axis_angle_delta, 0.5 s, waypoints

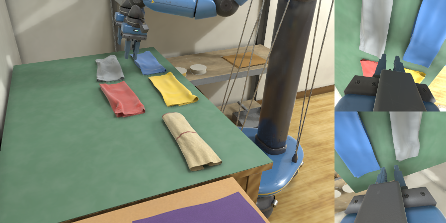R 599 -254 879, 21 -2 -98, 98 -7 21, 24. L 617 -60 880, 21 -1 -98, -98 7 -21, 24. Base. Camera 904 1103 1312, -31 -81 -50, -93 36 -2

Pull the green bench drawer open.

right position: 0.4 0.0 -0.3; rotation: -0.02 1.00 0.00 0.3
left position: 0.5 0.0 -0.3; rotation: -0.03 1.00 0.04 0.3
base: -1.4 0.0 0.0
